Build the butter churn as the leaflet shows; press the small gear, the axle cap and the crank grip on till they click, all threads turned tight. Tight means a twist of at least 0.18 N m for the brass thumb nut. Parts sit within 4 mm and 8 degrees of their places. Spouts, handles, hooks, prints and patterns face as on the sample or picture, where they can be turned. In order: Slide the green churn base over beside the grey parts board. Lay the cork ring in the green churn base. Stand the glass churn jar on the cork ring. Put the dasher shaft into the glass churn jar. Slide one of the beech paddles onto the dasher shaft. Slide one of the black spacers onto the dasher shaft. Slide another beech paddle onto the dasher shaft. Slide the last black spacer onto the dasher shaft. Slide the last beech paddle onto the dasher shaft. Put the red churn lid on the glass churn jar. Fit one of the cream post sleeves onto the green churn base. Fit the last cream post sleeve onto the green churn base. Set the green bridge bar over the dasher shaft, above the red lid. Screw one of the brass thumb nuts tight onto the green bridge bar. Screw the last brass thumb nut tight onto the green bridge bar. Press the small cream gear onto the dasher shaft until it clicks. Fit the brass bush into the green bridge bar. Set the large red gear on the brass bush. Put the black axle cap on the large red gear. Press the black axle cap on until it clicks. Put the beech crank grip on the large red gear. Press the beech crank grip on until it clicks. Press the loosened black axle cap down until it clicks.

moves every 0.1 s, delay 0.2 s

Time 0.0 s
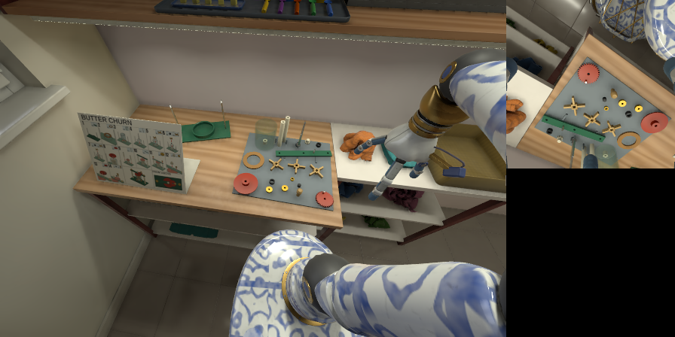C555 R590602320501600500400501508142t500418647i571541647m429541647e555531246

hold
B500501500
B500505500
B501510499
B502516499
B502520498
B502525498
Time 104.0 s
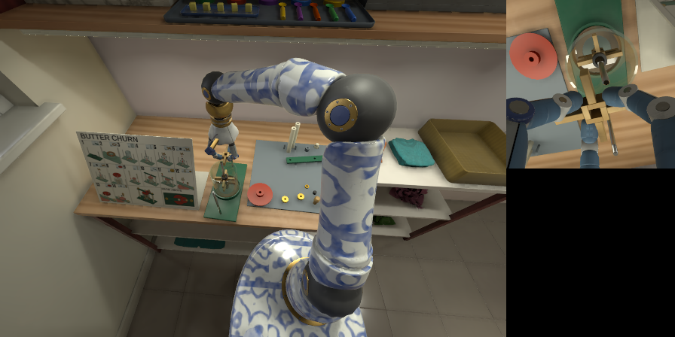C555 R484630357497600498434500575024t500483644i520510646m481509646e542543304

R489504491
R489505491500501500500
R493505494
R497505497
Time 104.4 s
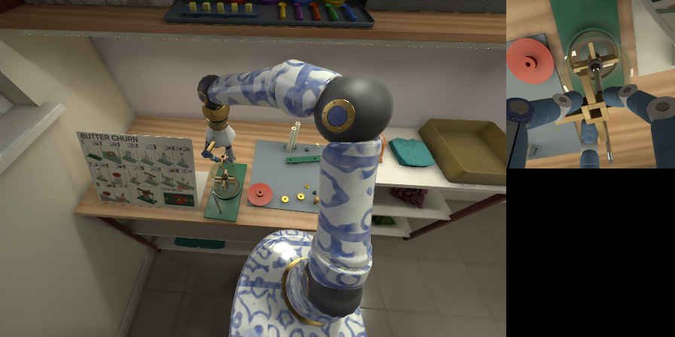C555 R480632354497600498435500576024t500483644i520510646m481509646e540543304

R499505500
R500506500
R500506500
R500503500
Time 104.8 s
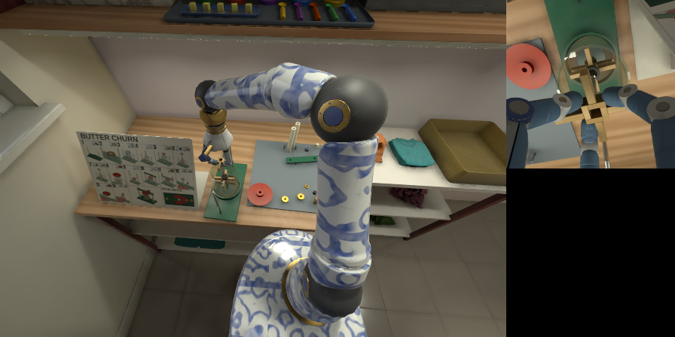C555 R479635354497600498435500576024t500483644i520510646m481509646e540544305

hold
hold
R500508500
R500516500
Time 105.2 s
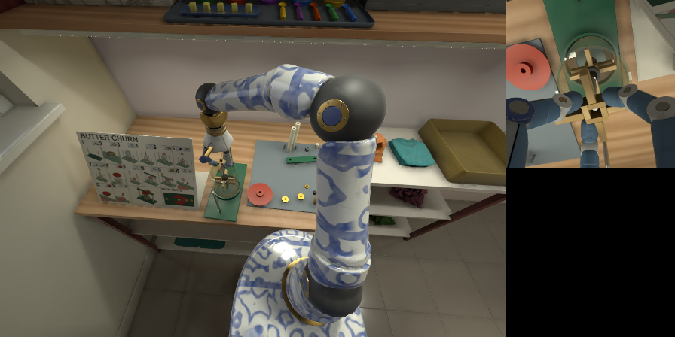C555 R479636354497600498435499576024t500483644i520510646m481509646e540544305

R500521500500500501500
R501522499
R501521500
R500520500
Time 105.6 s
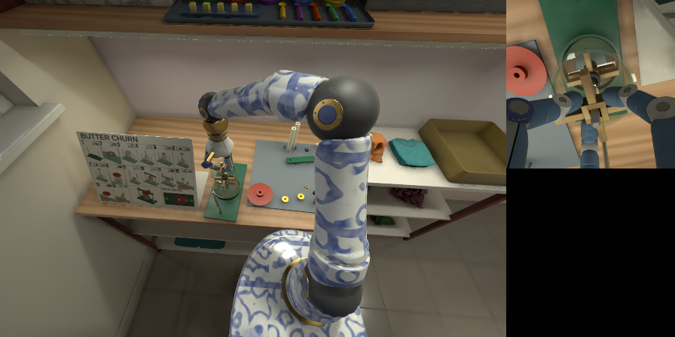C555 R479644354496600498435499576024t500483644i520510646m481509646e539546308

R500514500
R501509500
Ri486495494m514495494
R500501500
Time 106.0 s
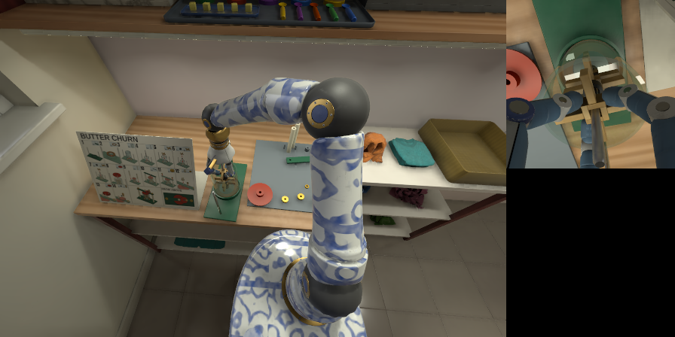C555 R480651354496600498435499576024t500483644i520510646m481509646e538548311

hold
hold
R500499499
R501499498t500504498i489497496m510496495
Rt500501500i496499499m504499499
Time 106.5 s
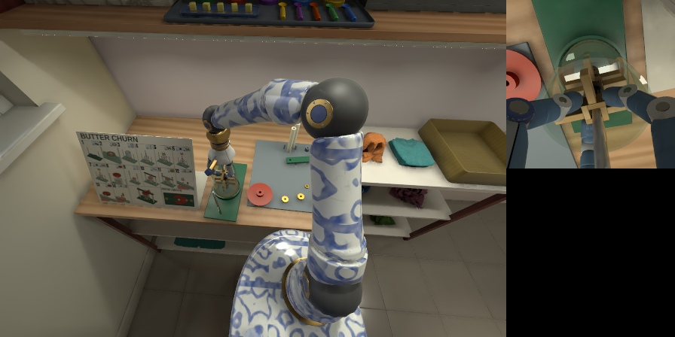C555 R480651353496600498435499576024t500483644i520510646m481509646e538548311

Rt500499500i501500500m499500500
Rt500499500i501500500m499501500
Rt500498500i501501500m499501500
Rt500497500i502501500m498501500
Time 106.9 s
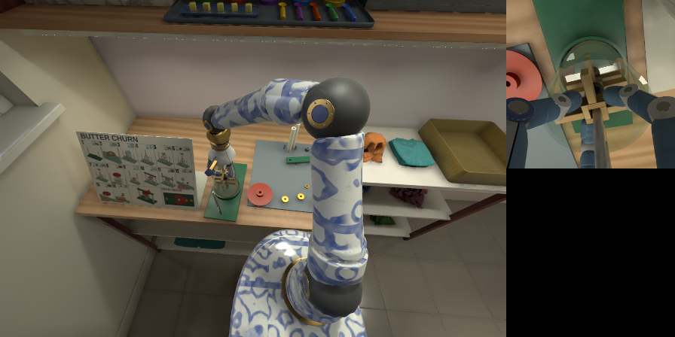C555 R480651353496600498435499576027t500481645i521510646m480510646e538548311

Rt500498500
Ri502501500m499501500
Rt500498501i500501500m499501500
Rt500496501m499502500
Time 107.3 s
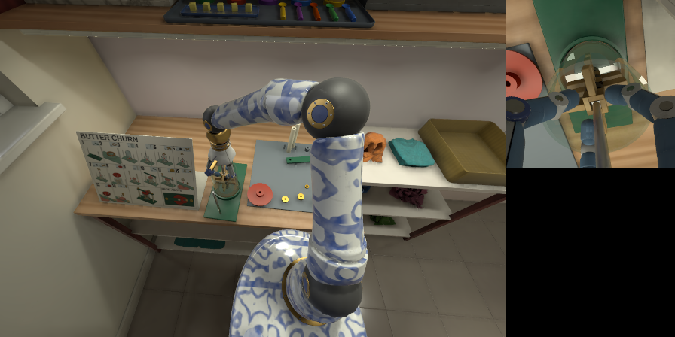C555 R480651353496600498435499576031t500479645i523511646m478511646e538548311

Rt500496501i499501500
Rt500497501
hold
R500498500
R500490500
